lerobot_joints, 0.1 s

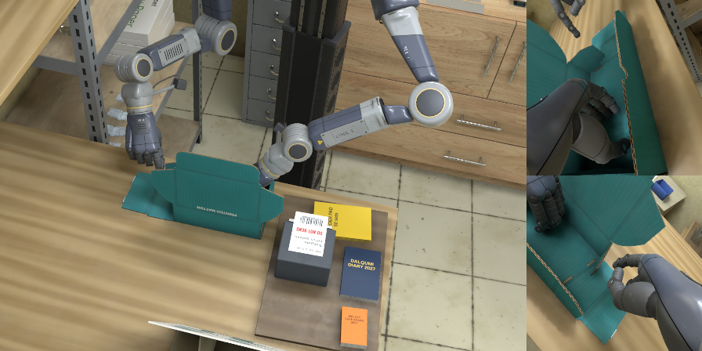R joints -11 10 21 90 24 -77 -43, 466 -158 931, -8 6 -100, 83 56 -3, 0, tips 32 78 94, 29 110 122, 5 40 64, -10 38 59, -22 37 54. L joints 46 54 -121 85 41 -26 6, 429 63 868, 9 5 -99, -51 86 0, 39, tips 15 -19 124, 21 -73 125, 4 -74 125, -12 -75 122, -27 -76 109. Torso joints 749. Base. Camera 1413 523 2174, -62 -26 -74, -45 89 6
{"right_j1.pos": -11.3, "right_j2.pos": 9.6, "right_j3.pos": 20.8, "right_j4.pos": 90.4, "right_j5.pos": 24.4, "right_j6.pos": -76.9, "right_j7.pos": -43.0, "right_grip.pos": 0, "right_thumb_x.pos": 32.5, "right_thumb_y.pos": 77.9, "right_thumb_z.pos": 94.2, "right_index_x.pos": 29.1, "right_index_y.pos": 110.1, "right_index_z.pos": 121.6, "right_middle_x.pos": 5.5, "right_middle_y.pos": 39.7, "right_middle_z.pos": 64.0, "right_ring_x.pos": -9.9, "right_ring_y.pos": 37.6, "right_ring_z.pos": 58.7, "right_little_x.pos": -22.2, "right_little_y.pos": 37.3, "right_little_z.pos": 54.3, "left_j1.pos": 45.8, "left_j2.pos": 54.1, "left_j3.pos": -120.8, "left_j4.pos": 85.4, "left_j5.pos": 40.9, "left_j6.pos": -25.6, "left_j7.pos": 6.1, "left_grip.pos": 41, "left_thumb_x.pos": 14.6, "left_thumb_y.pos": -19.4, "left_thumb_z.pos": 124.3, "left_index_x.pos": 20.9, "left_index_y.pos": -72.7, "left_index_z.pos": 124.8, "left_middle_x.pos": 3.5, "left_middle_y.pos": -74.3, "left_middle_z.pos": 125.1, "left_ring_x.pos": -12.3, "left_ring_y.pos": -74.7, "left_ring_z.pos": 121.9, "left_little_x.pos": -27.1, "left_little_y.pos": -76.4, "left_little_z.pos": 109.3, "t1.pos": 748.9, "forward.pos": 0.0, "left.pos": 0.0, "turn_left.pos": 0.0}

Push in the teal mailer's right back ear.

{"right_j1.pos": -11.4, "right_j2.pos": 9.3, "right_j3.pos": 20.6, "right_j4.pos": 88.7, "right_j5.pos": 24.6, "right_j6.pos": -75.1, "right_j7.pos": -43.6, "right_grip.pos": 0, "right_thumb_x.pos": 33.1, "right_thumb_y.pos": 77.6, "right_thumb_z.pos": 94.4, "right_index_x.pos": 29.2, "right_index_y.pos": 110.6, "right_index_z.pos": 121.5, "right_middle_x.pos": 5.5, "right_middle_y.pos": 39.8, "right_middle_z.pos": 63.9, "right_ring_x.pos": -10.0, "right_ring_y.pos": 38.0, "right_ring_z.pos": 58.1, "right_little_x.pos": -22.0, "right_little_y.pos": 36.9, "right_little_z.pos": 55.1, "left_j1.pos": 45.5, "left_j2.pos": 53.1, "left_j3.pos": -121.8, "left_j4.pos": 83.1, "left_j5.pos": 40.8, "left_j6.pos": -23.8, "left_j7.pos": 5.4, "left_grip.pos": 43, "left_thumb_x.pos": 16.7, "left_thumb_y.pos": -20.3, "left_thumb_z.pos": 125.0, "left_index_x.pos": 21.9, "left_index_y.pos": -80.0, "left_index_z.pos": 126.3, "left_middle_x.pos": 3.5, "left_middle_y.pos": -74.4, "left_middle_z.pos": 125.0, "left_ring_x.pos": -12.2, "left_ring_y.pos": -74.4, "left_ring_z.pos": 121.8, "left_little_x.pos": -27.1, "left_little_y.pos": -76.5, "left_little_z.pos": 109.3, "t1.pos": 747.8, "forward.pos": 0.1, "left.pos": -0.1, "turn_left.pos": 0.0}
